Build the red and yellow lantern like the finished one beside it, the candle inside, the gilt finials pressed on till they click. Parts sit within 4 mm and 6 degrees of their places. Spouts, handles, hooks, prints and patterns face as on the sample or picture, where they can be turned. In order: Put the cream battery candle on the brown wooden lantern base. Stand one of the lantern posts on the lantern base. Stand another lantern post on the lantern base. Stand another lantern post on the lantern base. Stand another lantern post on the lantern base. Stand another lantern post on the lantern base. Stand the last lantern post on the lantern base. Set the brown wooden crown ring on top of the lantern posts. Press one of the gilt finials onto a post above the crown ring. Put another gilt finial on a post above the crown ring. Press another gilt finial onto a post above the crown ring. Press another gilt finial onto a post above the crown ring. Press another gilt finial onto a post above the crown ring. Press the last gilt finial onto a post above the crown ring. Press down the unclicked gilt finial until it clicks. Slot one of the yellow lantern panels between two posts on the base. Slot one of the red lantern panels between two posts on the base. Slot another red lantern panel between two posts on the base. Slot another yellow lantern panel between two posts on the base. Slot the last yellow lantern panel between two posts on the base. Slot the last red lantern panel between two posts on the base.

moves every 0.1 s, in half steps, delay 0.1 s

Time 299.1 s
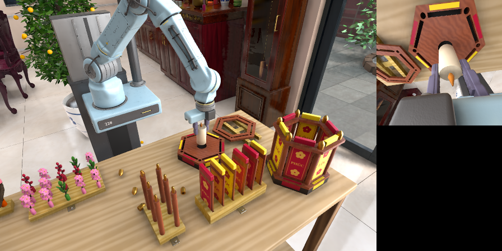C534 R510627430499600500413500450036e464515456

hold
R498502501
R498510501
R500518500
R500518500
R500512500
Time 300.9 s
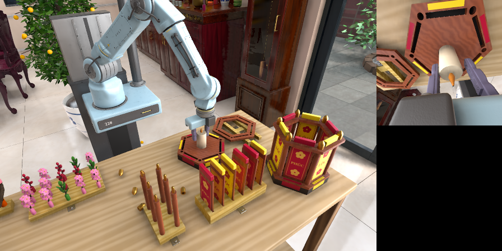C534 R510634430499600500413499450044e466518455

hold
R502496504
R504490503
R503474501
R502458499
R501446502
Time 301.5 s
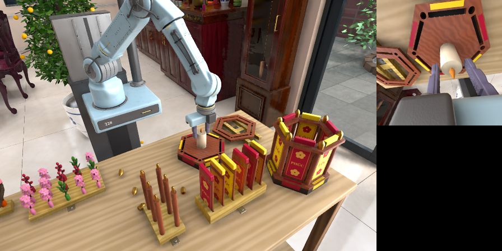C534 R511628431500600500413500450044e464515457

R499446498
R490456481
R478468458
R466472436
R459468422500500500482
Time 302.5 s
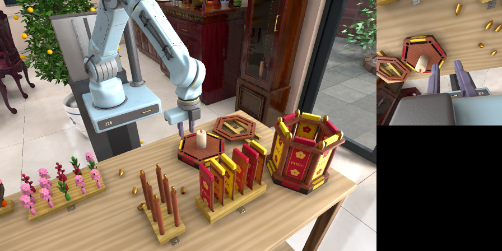C534 R493607398499600500413499450026e447509445

R451470411
R449474407
R450480406
R455492415
R463502429
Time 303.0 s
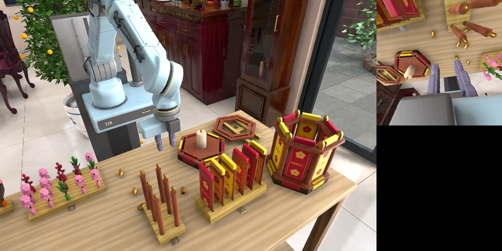C534 R480601373499600500413500450026e439513433

R476514454
R488520477
R495514491
hold
hold
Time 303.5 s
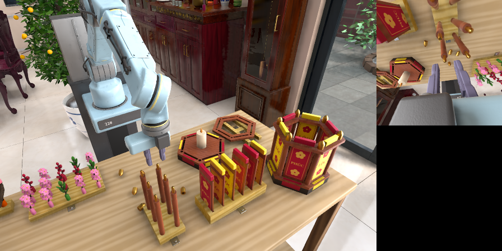C534 R476605366499600500413500450026e438517429

hold
R500522500
R500544500500500500495
R500560500
R500564500
R500556500
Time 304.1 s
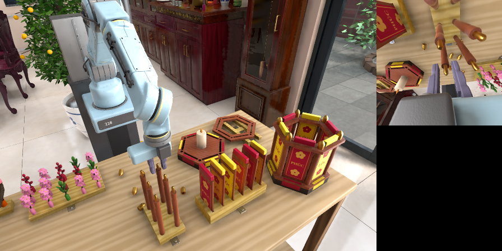C534 R476616366499600500413500450021e440522425

R499540498
R497520499
R496508497
R496502497
hold
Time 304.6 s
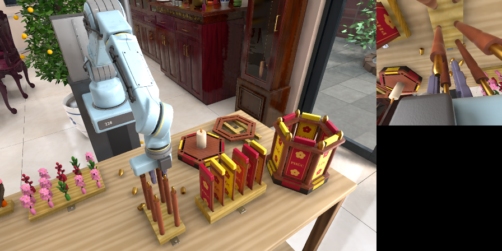C534 R475622366499600500413500450021e441525423

hold
R501500502500500500478
hold
hold
R500500500
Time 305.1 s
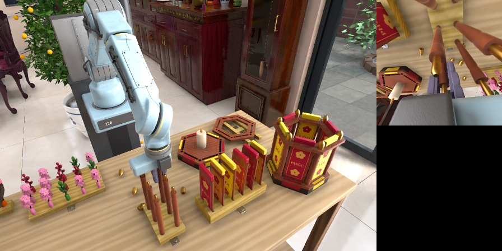C534 R475622366499600500413499450013e441525423

hold
hold
R500496500
R500488500
R500476500
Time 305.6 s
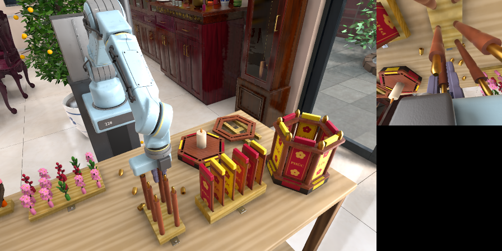C534 R475621366499600500413499450013e441524424

R500470500
R504466507
R509464520
R516468543
R524472567
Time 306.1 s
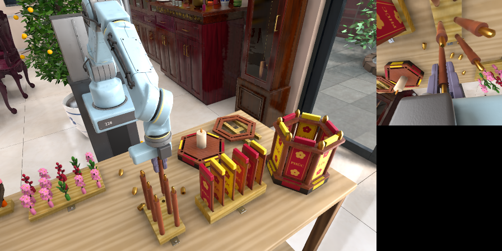C534 R477612371499600500413500450013e440518429

R529476584
R528482596
R526488601
R525490600
R526492597
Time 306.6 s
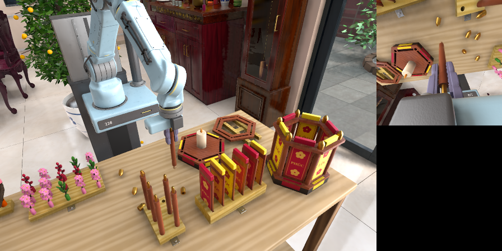C534 R485608396499600500413499450013e442506444

R530496600
R533498600
R533498598
R538498598
R542502593
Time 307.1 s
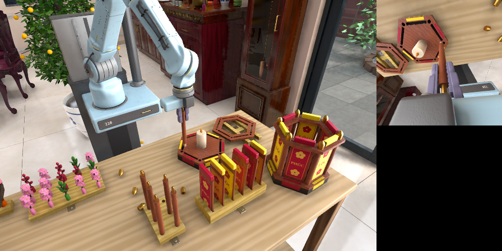C534 R494607424499600500413499450013e446500459

R549504592
R550506591
R549512580
R548520565
R539524547
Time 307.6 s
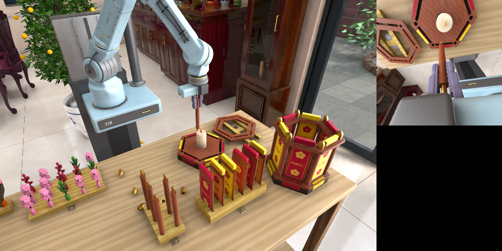C534 R507610446499600500413499450013e454501470

R524524528
R510518511
R503508501
hold
hold
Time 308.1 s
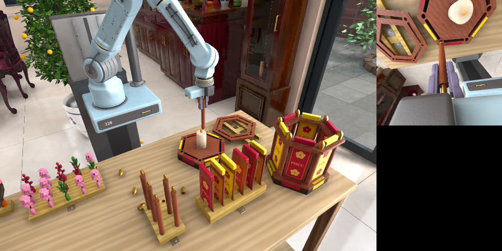C534 R510614450499600500413499450013e458504471

R502504499
R502510499
R500512500
R498514501
R500518500
R500522500
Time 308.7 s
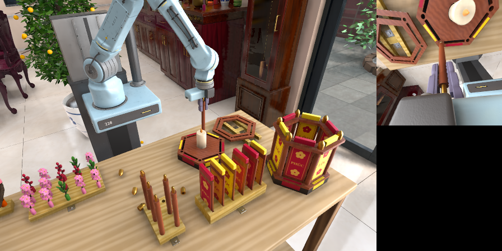C534 R510616450500600500413499450013e460505470

R500532500
R500540500
R500538500
R500534500
R500536500
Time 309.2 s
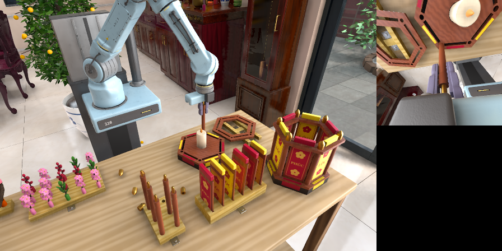C534 R510620450500600500413499450013e462507469

hold
hold
R500518500
R501504502500500500510
R501502502499500498508
R500500500
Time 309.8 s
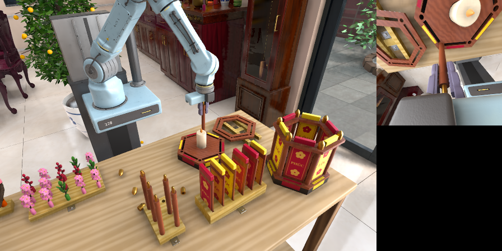C534 R510620450500600499413499450021e461507469

hold
hold
R503496501
R504488503
R504468503
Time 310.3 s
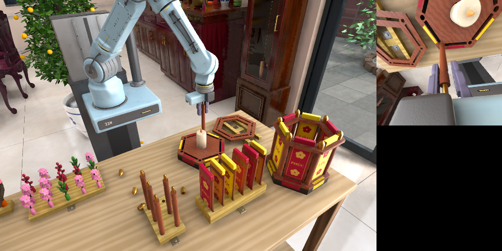C534 R511619450500600499413500450021e461506470

R501446502
R500432500
R501428497500500500505
R496450480
R490472455
